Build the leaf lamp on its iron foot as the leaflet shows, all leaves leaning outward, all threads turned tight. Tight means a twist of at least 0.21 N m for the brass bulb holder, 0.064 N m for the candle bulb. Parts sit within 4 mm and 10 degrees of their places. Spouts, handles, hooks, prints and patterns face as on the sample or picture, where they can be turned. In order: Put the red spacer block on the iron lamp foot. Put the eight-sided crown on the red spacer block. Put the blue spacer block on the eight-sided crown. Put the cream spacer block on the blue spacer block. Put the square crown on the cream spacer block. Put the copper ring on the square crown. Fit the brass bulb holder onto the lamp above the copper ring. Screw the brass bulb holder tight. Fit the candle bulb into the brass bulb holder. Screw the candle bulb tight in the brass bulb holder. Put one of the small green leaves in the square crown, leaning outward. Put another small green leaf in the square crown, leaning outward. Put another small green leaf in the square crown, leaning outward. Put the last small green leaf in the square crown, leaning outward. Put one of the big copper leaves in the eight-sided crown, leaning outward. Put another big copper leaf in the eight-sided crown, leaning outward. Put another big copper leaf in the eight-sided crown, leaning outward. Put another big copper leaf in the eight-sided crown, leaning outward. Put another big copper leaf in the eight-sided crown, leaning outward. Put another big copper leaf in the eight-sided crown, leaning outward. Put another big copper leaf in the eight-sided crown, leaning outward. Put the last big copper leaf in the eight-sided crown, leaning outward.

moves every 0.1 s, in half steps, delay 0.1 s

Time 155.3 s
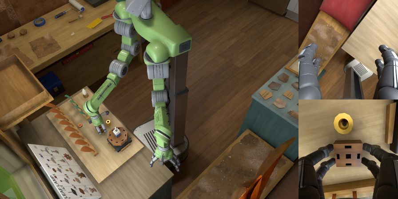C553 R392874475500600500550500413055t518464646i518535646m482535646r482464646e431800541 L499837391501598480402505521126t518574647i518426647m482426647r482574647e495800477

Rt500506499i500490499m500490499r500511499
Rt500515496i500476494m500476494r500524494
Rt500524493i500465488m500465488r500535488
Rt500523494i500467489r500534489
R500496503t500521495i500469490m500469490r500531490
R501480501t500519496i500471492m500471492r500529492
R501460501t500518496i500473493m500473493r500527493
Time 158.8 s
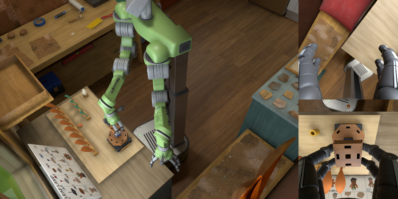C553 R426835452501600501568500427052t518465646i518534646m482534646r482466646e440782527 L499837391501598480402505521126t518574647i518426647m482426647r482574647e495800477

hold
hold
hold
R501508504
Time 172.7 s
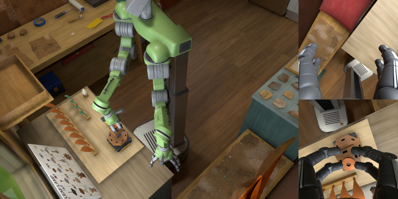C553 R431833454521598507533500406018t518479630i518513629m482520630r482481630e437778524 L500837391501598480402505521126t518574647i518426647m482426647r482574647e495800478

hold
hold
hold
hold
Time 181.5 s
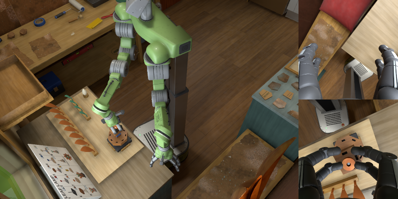C553 R431837454522597509533502406018t518479630i518513629m482520630r482481630e436781522 L499837391501598480402505521126t518574647i518426647m482426647r482574647e495800478

hold
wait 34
R500506503
R500514503
R501512504t500498500i500504501m500498499r500502499
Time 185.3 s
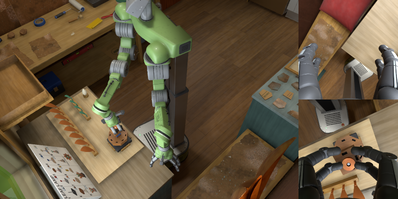C553 R430838454522597509533502406018t518479630i518513629m482520630r482481630e436781522 L499837391501598480402505521126t518574647i518426647m482426647r482574647e495800478

Rt500495501i500510502m500504500r500496500
Rt500493501i500515502m500508500r500492500
Rm500508500r500491500
R500500503r500494500
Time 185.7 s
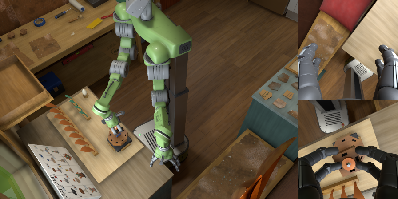C553 R431839454522597509533502406034t518473630i518523631m482525630r482476630e436782523 L499837391501598480402505521126t518574647i518426647m482426647r482574647e495800478

Rm500502500
hold
hold
hold
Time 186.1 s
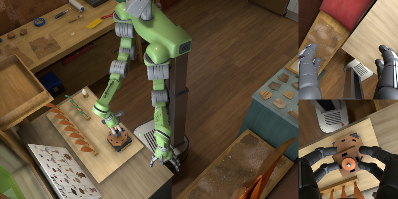C553 R430839454522597509533502406041t518472631i518528631m482528630r482472631e436782523 L499837391501598480402505521126t518574647i518426647m482426647r482574647e495800478

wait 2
R501472501
R499446504499498499500
R489438511496486501500
R477452523493474504500t500505500i500497500m500498500r500503500
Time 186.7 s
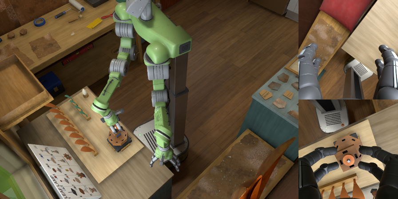C553 R430832454522597509535501406041t518472631i518528631m482528630r482472631e436779523 L499837391501598480402505521126t518574647i518426647m482426647r482574647e495800478

R469474534490468504500t500507500i500495500m500495500r500505500
R462496544489464506500i500495500
R461516551490462507500i500495500m500495500r500505500
R461528554493464507500m500496500
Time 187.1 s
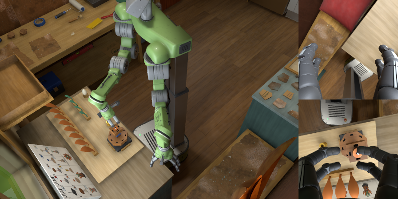C553 R423829461516599506556496417030t518478631i518524631m482524630r482476630e436779528 L499837391501598480402505521126t518574647i518426647m482426647r482574647e495800478

R462538555493464507500
R462548555493464507500t500499499i500496499m500497499r500503499
R465558555493462507500t500499500i500499500m500499500r500501500
R464566554494462509500t500500499i500497499m500498499r500502499
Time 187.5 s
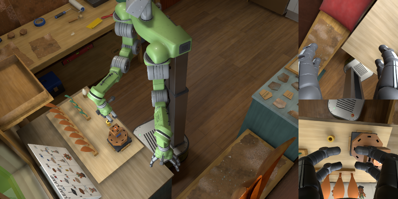C553 R415837471510599504575495434026t518478630i518520630m482521630r482479630e436788538 L499837391501598480402505521126t518574647i518426647m482426647r482574647e495800477

R464576554494464509500t500501501i500501501m500501501r500500501
R468584550494464509500
R475590543494468509500m500501501
R482590533496472507500i500501500
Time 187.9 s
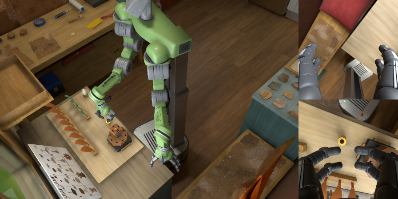C553 R408853481504600501590497456026t518479631i518520631m482521630r482479631e438802548 L499837391501598480402505521126t518574647i518426647m482426647r482574647e495800477

R490576521497480506500
R496556510497486506500
R500530503
hold
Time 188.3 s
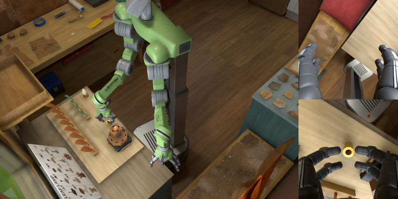C553 R405868484500600500595500468026t518479631i518521631m482521631r482479631e440811553 L499837391501598480402505521126t518574647i518426647m482426647r482574647e495800477

hold
hold
R503518503
R503538503
R501542504
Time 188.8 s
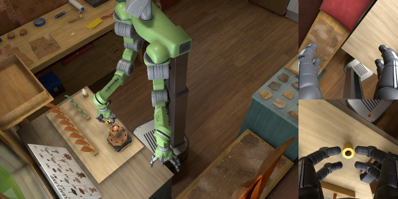C553 R405869484500600500595500468026t518479631i518521631m482521631r482479631e440812553 L499837391501598480402505521126t518574647i518426647m482426647r482574647e495800477

R500532503500500500500
R500518503
hold
hold
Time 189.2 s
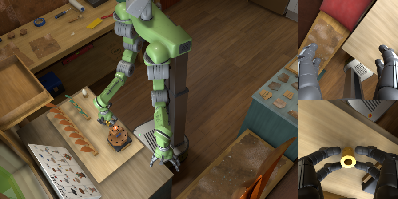C553 R405877484500600500595500468026t518479631i518521631m482521631r482479631e440814553 L499837391501598480402505521126t518574647i518426647m482426647r482574647e495800477

Rt500503500i500497500m500497500r500503500
Rt500505500i500495500m500495500r500505500
Rt500505500i500495500m500495500r500505500
Rt500504500i500495500m500495500r500506500
Rt500503500i500495500m500495500r500505500
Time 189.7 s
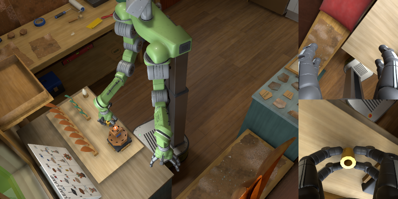C553 R406877484500600500595500468018t518483631i518517631m482517631r482483631e440814553 L499837391501598480402505521126t518574647i518426647m482426647r482574647e495800477

Rt500503500i500495500m500495500r500506500
Rt500503500i500495500m500495500r500506500
Rt500504500i500495500m500495500r500506500
Rt500504500i500495500m500495500r500506500
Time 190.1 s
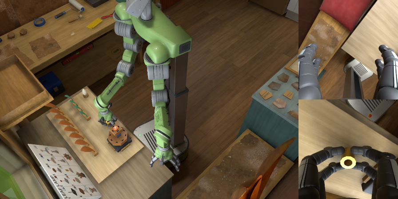C553 R406877484500600500595500468009t518487631i518511631m482512631r482490631e440814553 L499837391501598480402505521126t518574647i518426647m482426647r482574647e495800477

Rt500504500i500494500m500495500
Rt500505499i500495499m500495500r500504499
Rt500505499
Rt500501498i500497498m500498498
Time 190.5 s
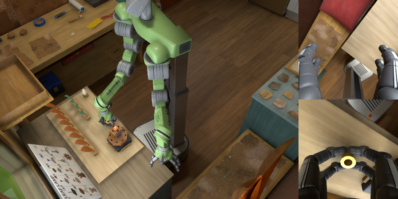C553 R406876484500600500595500468000t518491632i518507632m482508632r482493632e440814553 L499837391501598480402505521126t518574647i518426647m482426647r482574647e495800477

Rt500503497i500493496m500494496r500507496
Rt500505496i500490494m500491494r500510494
Rt500506496i500489494m500490494r500511493
hold
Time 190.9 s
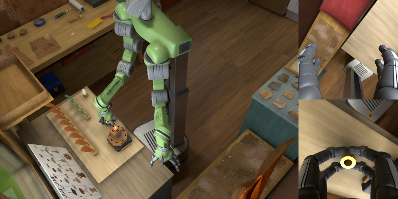C553 R406877485500600500595500468000t518492631i518506631m482507631r482494632e440814554 L499837391501598480402505521126t518574647i518426647m482426647r482574647e495800477

hold
R501496501
R501478501500498500500
R501452501500496500500
